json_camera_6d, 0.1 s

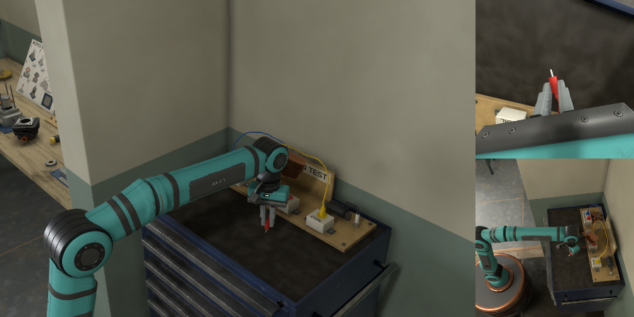R 88 184 1521, 2 87 50, -96 -13 25, 13. Camera 991, 1 -86 -50
{"arm": {"position": [0.088, 0.184, 1.521], "rotation": [-0.279, 0.483, -0.830, -0.960, -0.126, 0.250], "gripper": 0.013}}

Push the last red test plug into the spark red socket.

{"arm": {"position": [0.104, 0.149, 1.536], "rotation": [-0.298, 0.658, -0.691, -0.950, -0.133, 0.283], "gripper": 0.000}}
